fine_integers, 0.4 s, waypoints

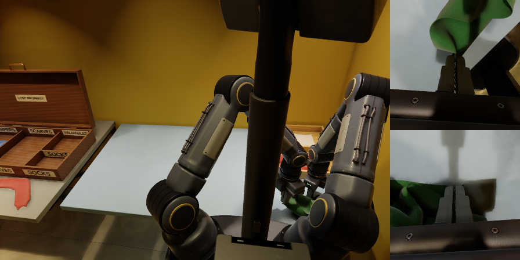R 426 -259 801, 0 0 -100, 84 -55 0, 2. L 328 -140 871, 0 0 -100, -83 -55 0, 1. Base. Camera -342 35 1634, 81 18 -56, 17 -98 -7
42580,-25926,80055,-27617,-14956,-8,199,32776,-13973,87121,27680,-14848,-23,144,0,0,0

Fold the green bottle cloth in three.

42658,-25726,85672,-27382,-15362,-37,0,33418,-12568,92034,27491,-15191,-29,0,0,4,0
